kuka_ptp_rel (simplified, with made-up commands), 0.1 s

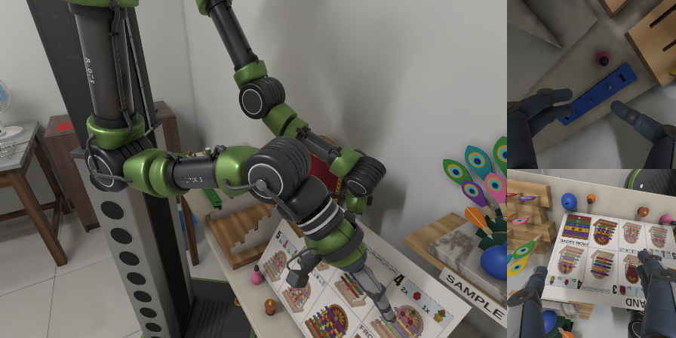R joints 21 -19 127 -2 -59 -153, 434 -322 279, 29 16 -94, -74 66 -11, 126, tips 0 -75 146, 12 74 147, -12 74 147. L joints -30 26 47 -33 -87 -63, 534 18 87, -1 -7 -100, 17 98 -7, 49, tips 0 34 130, 12 -32 131, -12 -32 131. Torso joints 814. Base. Camera 327 -623 666, -12 85 -51, 99 13 -1

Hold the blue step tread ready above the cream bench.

L: PTP_REL {A1 0.00, A2 -0.70, A3 1.00, A4 -0.85, A5 2.02, A6 -3.36}
L: GRIP(49.0)
